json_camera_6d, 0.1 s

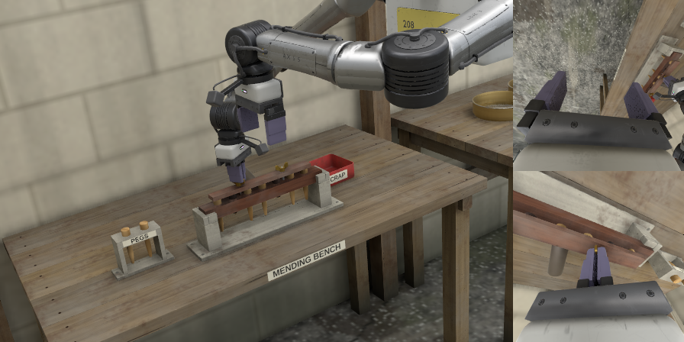R -51 15 1720, 13 91 40, -47 41 -78, 3. L 12 -80 1259, 13 91 39, -49 -29 82, 94. Base. Camera 862, -13 -91 -39
{"right": {"position": [-0.051, 0.015, 1.720], "rotation": [0.874, 0.085, -0.479, -0.469, 0.407, -0.784], "gripper": 0.003}, "left": {"position": [0.012, -0.080, 1.259], "rotation": [-0.861, 0.297, -0.413, -0.493, -0.288, 0.821], "gripper": 0.094}, "base": [0.000, 0.000, 0.000]}

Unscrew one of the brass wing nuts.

{"right": {"position": [-0.051, 0.015, 1.720], "rotation": [0.990, -0.139, 0.002, 0.057, 0.393, -0.918], "gripper": 0.018}, "left": {"position": [0.012, -0.080, 1.259], "rotation": [-0.861, 0.298, -0.413, -0.493, -0.288, 0.821], "gripper": 0.094}, "base": [0.000, 0.000, 0.000]}
